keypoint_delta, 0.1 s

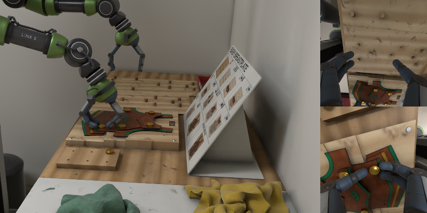R -156 451 1058, 0 100 0, -99 0 17, 24, tips 0 -21 130, 12 20 131, -12 20 130. L -115 350 1423, -1 100 -1, 100 1 -3, 89, tips 0 53 145, 12 -52 147, -12 -53 146. Base. Camera 453, 1 33 94, 100 -4 0

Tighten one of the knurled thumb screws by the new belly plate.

R499499499490501502509501499t500505500i500495500m500495500 L500500500504500500495500500t500500500i500499500m500500500 B500500500
